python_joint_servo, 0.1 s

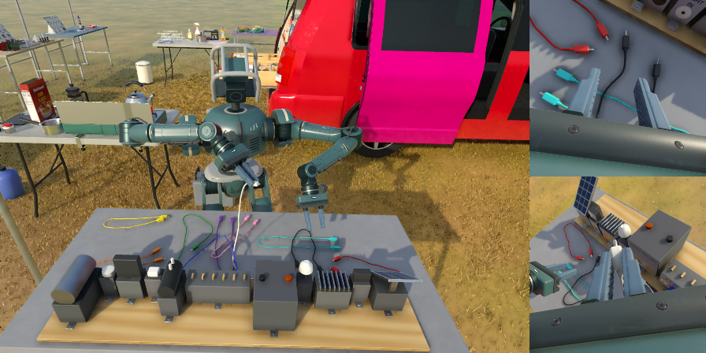R joints 119 38 -96 101 -95 47 36, 560 -37 364, 66 52 -54, 62 -79 0, 12. L joints 97 53 -104 116 -129 66 75, 537 210 117, 64 0 -77, 0 -100 0, 42. Torso joints 311. Base. Camera 1381 -211 894, -83 21 -52, 24 97 2
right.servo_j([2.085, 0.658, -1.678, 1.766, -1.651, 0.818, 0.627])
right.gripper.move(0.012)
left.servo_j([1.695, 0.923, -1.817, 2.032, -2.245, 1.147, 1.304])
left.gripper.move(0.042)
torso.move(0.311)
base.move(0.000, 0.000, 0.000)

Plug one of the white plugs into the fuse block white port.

right.servo_j([2.166, 0.675, -1.646, 1.741, -1.599, 0.858, 0.628])
right.gripper.move(0.000)
left.servo_j([1.696, 0.915, -1.816, 2.033, -2.247, 1.165, 1.326])
torso.move(0.310)
